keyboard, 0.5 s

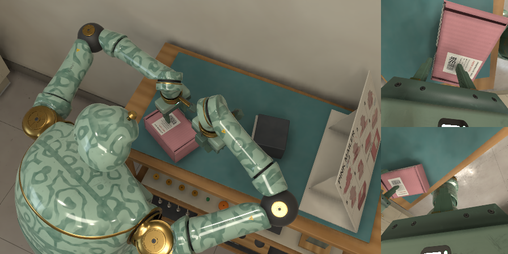R 69 1144 570, 0 100 0, 65 0 -76, 0. L -35 1257 755, 7 100 5, -78 9 -62, 59. Base. Camera 1358, 1 87 49, 100 -1 0

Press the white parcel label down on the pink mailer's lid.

L> a32 f4 s25 k3 j3 x12
